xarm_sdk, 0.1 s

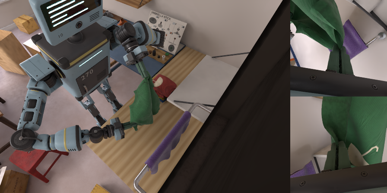R 530 -103 1036, 45 87 -21, -89 46 -1, 3. L 512 33 1306, 73 -29 -61, 68 35 64, 2. Base. Camera 853 -355 1854, -39 43 -81, 78 63 -4
right.set_servo_cartesian([529.8, -102.6, 1035.9, -177.3, 77.7, -114.8])
right.set_gripper_position(22)
left.set_servo_cartesian([511.8, 32.6, 1305.9, 133.6, 27.4, 91.8])
left.set_gripper_position(17)
base.move(0.0, 0.0, 0.0)

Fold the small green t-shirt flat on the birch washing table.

right.set_servo_cartesian([531.8, -136.3, 1057.7, -177.6, 74.1, -107.1])
right.set_gripper_position(40)
left.set_servo_cartesian([512.8, 33.3, 1303.9, 132.9, 26.4, 92.0])
left.set_gripper_position(0)
base.move(0.0, 0.2, 0.0)
